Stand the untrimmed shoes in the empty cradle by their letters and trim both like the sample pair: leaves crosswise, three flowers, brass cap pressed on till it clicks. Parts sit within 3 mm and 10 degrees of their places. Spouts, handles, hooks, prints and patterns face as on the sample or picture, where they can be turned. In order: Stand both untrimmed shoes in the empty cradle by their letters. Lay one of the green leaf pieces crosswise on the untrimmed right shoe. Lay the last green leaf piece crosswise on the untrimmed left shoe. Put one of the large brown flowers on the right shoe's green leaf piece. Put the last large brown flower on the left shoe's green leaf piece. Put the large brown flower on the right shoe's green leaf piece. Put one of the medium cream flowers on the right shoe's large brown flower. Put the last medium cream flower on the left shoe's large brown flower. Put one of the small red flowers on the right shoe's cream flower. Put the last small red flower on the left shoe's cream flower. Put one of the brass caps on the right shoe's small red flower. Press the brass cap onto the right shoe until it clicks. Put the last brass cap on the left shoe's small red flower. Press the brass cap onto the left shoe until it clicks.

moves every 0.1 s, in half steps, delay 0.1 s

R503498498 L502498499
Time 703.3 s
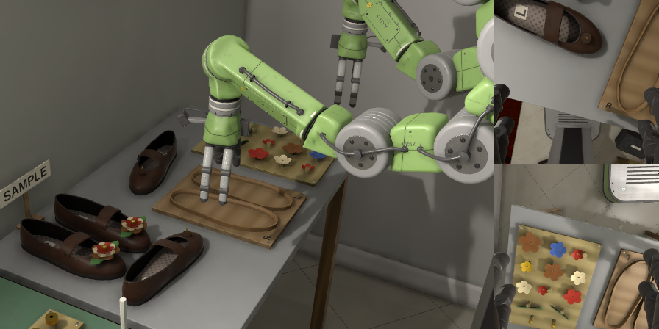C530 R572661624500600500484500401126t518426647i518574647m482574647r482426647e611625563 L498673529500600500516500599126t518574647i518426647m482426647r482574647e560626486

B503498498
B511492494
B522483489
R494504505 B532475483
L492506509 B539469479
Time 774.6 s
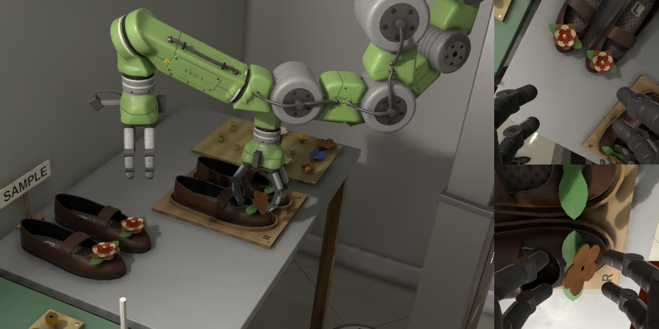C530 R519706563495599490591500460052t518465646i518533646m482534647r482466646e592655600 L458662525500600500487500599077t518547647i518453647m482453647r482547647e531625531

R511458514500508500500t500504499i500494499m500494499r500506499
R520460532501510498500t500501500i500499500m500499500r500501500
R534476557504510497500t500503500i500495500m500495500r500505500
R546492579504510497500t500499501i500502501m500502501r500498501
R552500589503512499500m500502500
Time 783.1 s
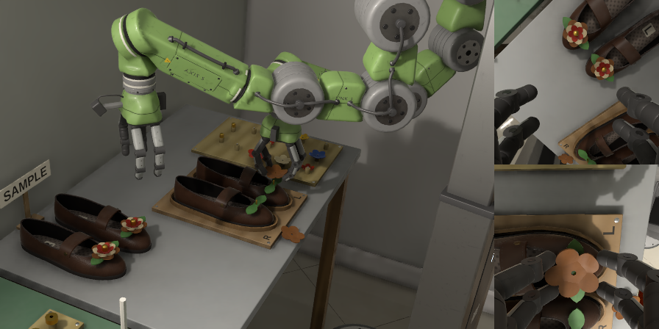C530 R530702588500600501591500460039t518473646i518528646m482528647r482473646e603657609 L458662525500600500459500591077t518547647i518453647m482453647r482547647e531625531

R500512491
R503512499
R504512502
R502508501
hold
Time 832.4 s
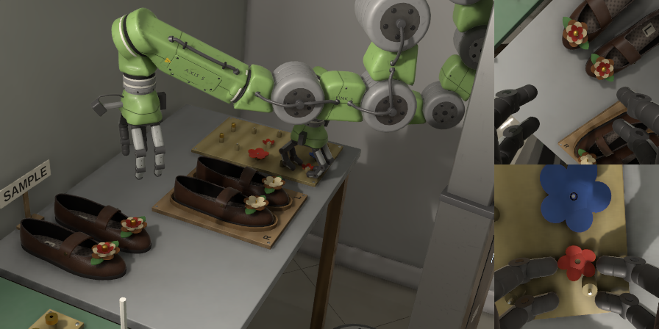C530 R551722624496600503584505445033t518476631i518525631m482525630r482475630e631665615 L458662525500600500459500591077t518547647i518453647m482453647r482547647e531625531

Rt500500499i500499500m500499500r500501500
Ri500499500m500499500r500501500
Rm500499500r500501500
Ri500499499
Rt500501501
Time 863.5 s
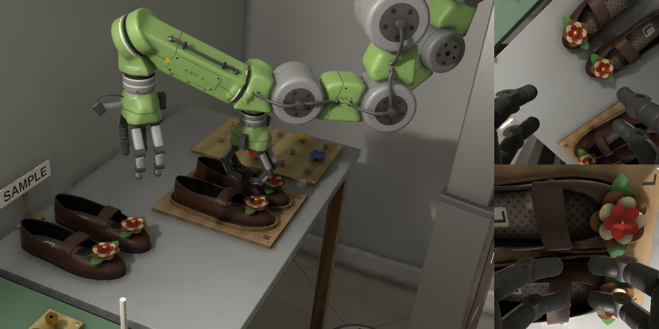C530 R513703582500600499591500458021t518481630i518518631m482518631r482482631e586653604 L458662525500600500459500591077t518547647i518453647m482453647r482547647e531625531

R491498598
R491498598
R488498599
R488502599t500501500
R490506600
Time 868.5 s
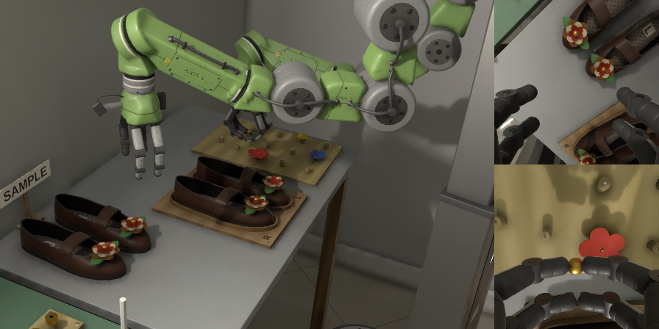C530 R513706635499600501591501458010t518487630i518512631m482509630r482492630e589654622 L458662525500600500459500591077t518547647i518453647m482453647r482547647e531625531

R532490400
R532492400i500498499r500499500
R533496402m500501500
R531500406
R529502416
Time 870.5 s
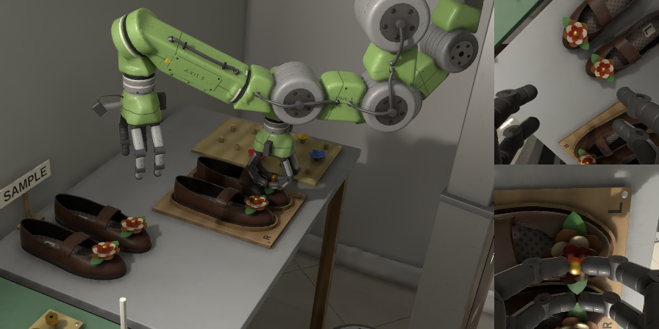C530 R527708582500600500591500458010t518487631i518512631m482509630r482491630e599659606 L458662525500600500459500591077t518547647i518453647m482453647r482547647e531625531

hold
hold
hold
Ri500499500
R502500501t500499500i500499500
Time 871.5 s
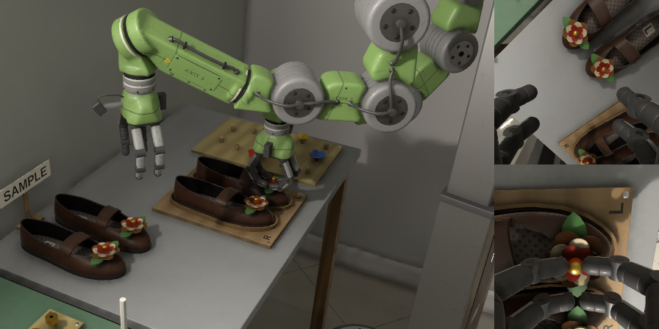C530 R527709582500600500591500458012t518486630i518513631m482510630r482490630e600659606 L458662525500600500459500591077t518547647i518453647m482453647r482547647e531625531

Rt500495501i500505500
Rt500496501i500504500
Rt500497501i500503501
R502496501
R502488501i500502501
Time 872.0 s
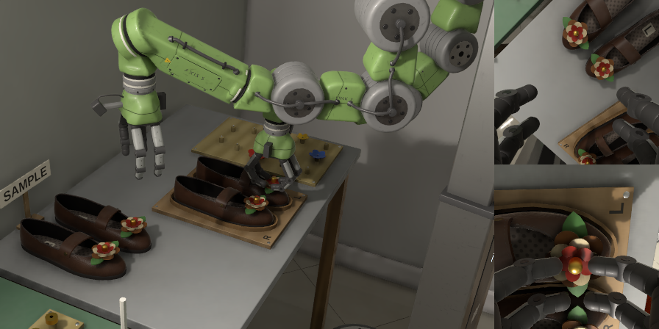C530 R527709582500600500591500458022t518480630i518518630m482514630r482486630e600659606 L458662525500600500459500591077t518547647i518453647m482453647r482547647e531625531

R503482499i500501501
R501480498t500502500i500498500m500502500r500498500
R500484500t500503499
Rt500504499
Rr500499501
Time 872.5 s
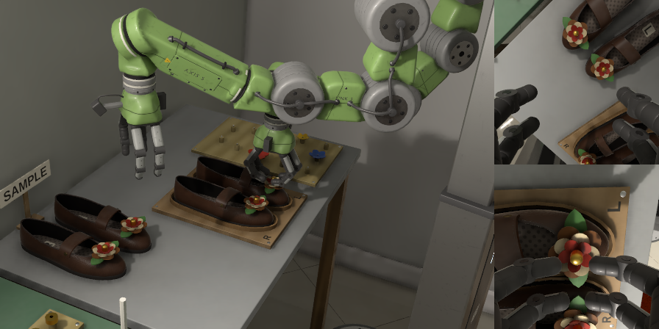C530 R527705582500600500591500458023t518480631i518519631m482515630r482485630e599658606 L458662525500600500459500591077t518547647i518453647m482453647r482547647e531625531

hold
hold
Rt500505501i500495500m500496501r500505500
hold
Rt500504500i500495499m500495500r500505499
Rt500504500i500494500m500495500r500505500
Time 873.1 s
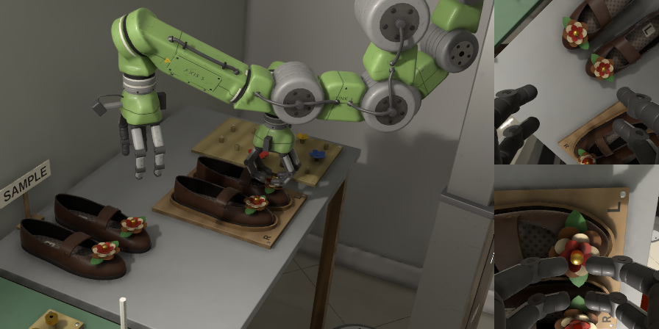C530 R527705582500600500591500458012t518487631i518514631m482514631r482487631e599658606 L458662525500600500459500591077t518547647i518453647m482453647r482547647e531625531

Rt500504500i500495500m500495500r500505500
Ri500495500m500495500r500505500
Rt500504500i500495500m500495500r500505500
Rt500504500i500495500m500496500r500504500
Rt500500499i500499499m500499499r500501499
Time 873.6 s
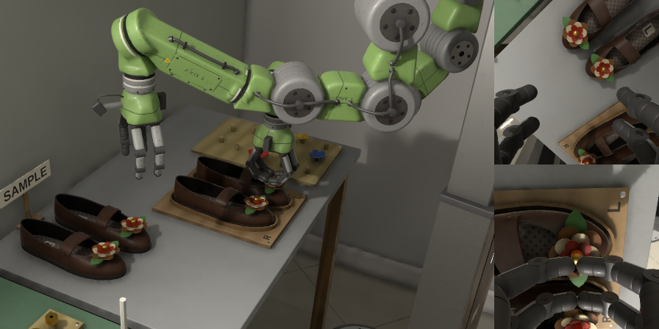C530 R527705582500600500591500458000t518492631i518507631m482507631r482493631e599658606 L458662525500600500459500591077t518547647i518453647m482453647r482547647e531625531

Rt500503498i500495497m500494497r500505497
R503500499i500496497m500495497
Rt500504498i500495497m500494497r500506497
R504502502t500502499i500496499m500496498r500505498
R504508502
R504512502
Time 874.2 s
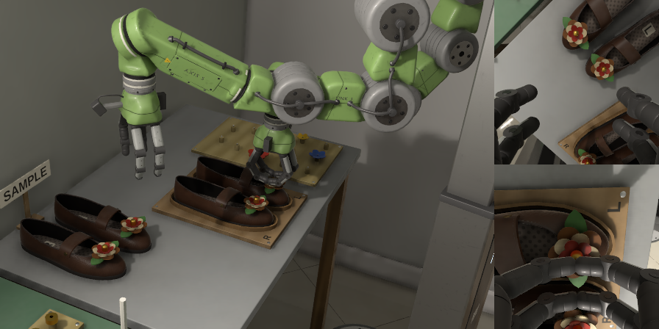C530 R527705582500600500591500458000t518493631i518506630m482506631r482494631e599658606 L458662525500600500459500591077t518547647i518453647m482453647r482547647e531625531

R504512502i500497498r500504498
R504516502t500504498i500494497m500493496r500507496
R505520503t500505498i500491496m500490495r500510495
R505522503
hold
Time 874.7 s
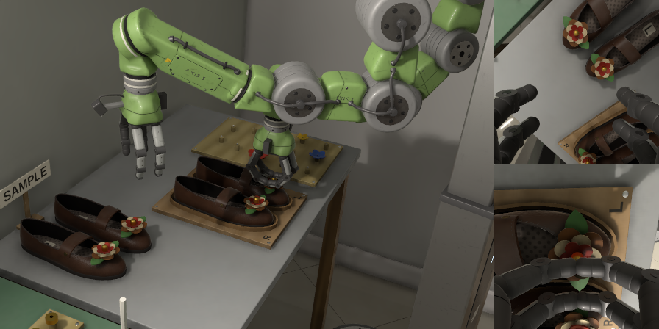C530 R527706582499600500591501458000t518494628i518506628m482506631r482495631e599658606 L459662525500600500459500591077t518547647i518453647m482453647r482547647e531625531

Rm500490494r500509494
hold
hold
R507526504
R507532504
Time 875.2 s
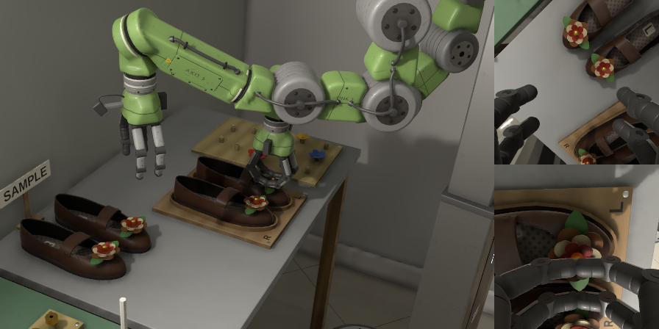C530 R526707582499600501591501458000t518495627i518506627m482506631r482495631e599658606 L459662525500600500459500591077t518547647i518453647m482453647r482547647e531625531

Ri500491499
hold
hold
R506512501t500505500i500489498m500488492r500512492
R504494500t500507499i500486496m500485490r500515490
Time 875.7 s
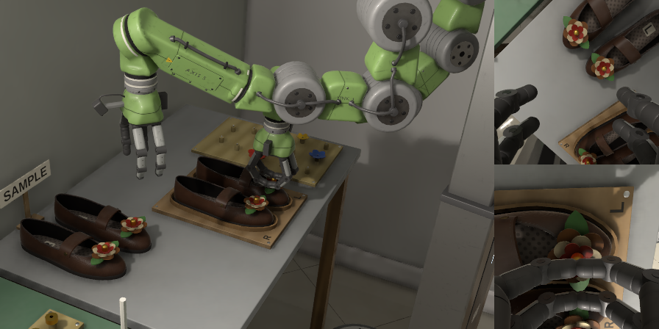C530 R527707582499600501591501458000t518494627i518506627m482506631r482495631e599658606 L459662525500600500459500591077t518547647i518453647m482453647r482547647e531625531

R504480500t500501504i500496504m500495499r500505499
R503466499t500480514i500517512m500516510r500483510
R503452499t500468514i500531513m500531512r500468512
R504442497t500466511i500536512m500531510r500468510
R501434494m500526506r500474506
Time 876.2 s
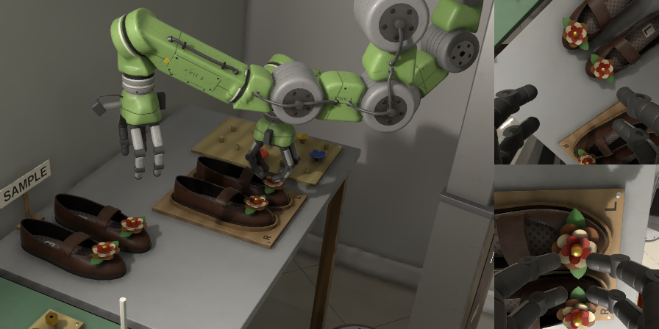C530 R527699582500600500591500458036t519471643i518523641m482524641r482476641e598656606 L458662525500600500459500591077t518547647i518453647m482453647r482547647e531625531

R496432489
R496446491
R498462495t500499500i500502500
R502480496
hold
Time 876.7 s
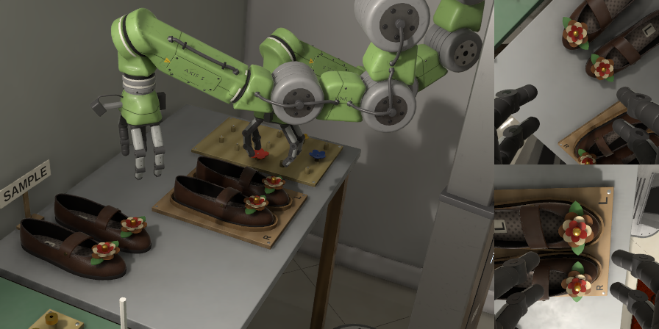C530 R526685579500600500591500458070t519457645i518542645m482543645r482457645e595649604 L458662525500600500459500591077t518547647i518453647m482453647r482547647e531625531

hold
hold
hold
hold
hold
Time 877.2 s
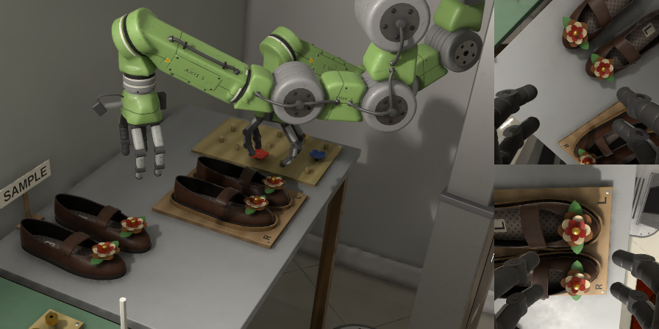C530 R526684579500600500591500458070t519457645i518543645m482543645r482457645e594648604 L458662525500600500459500591077t518547647i518453647m482453647r482547647e531625531

hold
hold
hold
hold
hold
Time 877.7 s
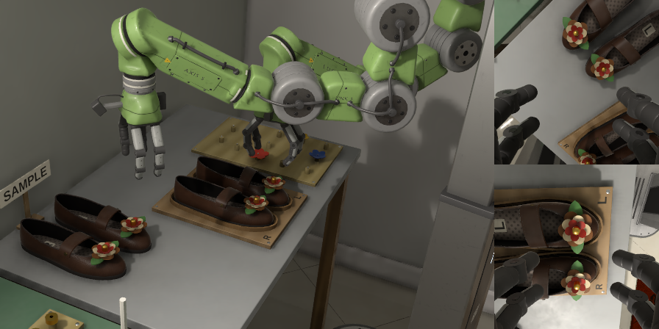C530 R526684579500600500591500458070t519457645i518543645m482543645r482457645e594648604 L458662525500600500459500591077t518547647i518453647m482453647r482547647e531625531

done
